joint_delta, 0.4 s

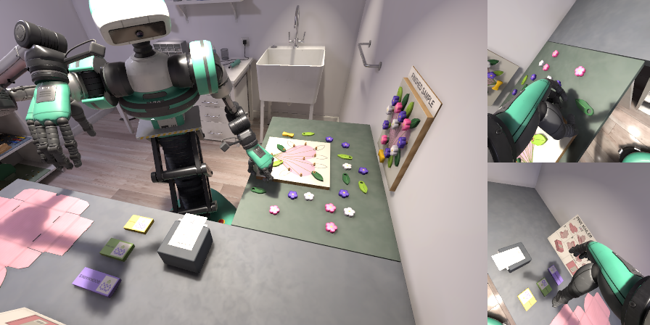R joints 109 40 -72 107 -106 98 -117, 487 -97 390, 0 0 -100, 100 0 0, 96, tips 15 -12 123, 21 106 124, 4 106 125, -13 107 122, -28 104 102. L joints -12 19 10 137 0 -95 39, 359 335 52, -4 -3 -100, -78 -62 6, 18, tips 16 -23 106, 17 -70 108, 6 -44 74, -10 -40 66, -21 -39 59. Torso joints 282. Base. Camera 961 198 667, -75 10 -65, 19 98 -7

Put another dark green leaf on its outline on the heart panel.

L466549553496658576370501t500500500i500500500m500500499r500500500l500500500 B500500500
